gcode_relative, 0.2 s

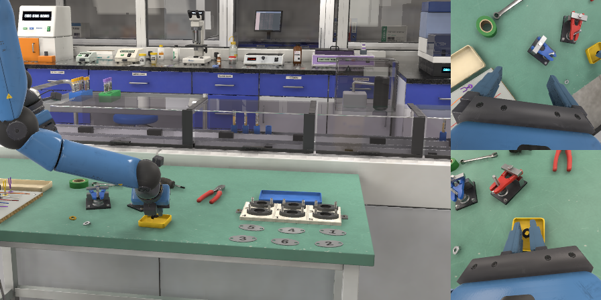R 502 -225 40, 55 53 -64, 69 -72 0, 19. L 405 121 169, 37 -14 -92, -12 -99 10, 94. Camera -504 -1473 572, 70 68 -22, 70 -71 1

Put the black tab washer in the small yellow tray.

T1 G91 G1 X0.1 Y0.0 Z-7.1 A0.0 B0.0 C0.0 S11.1
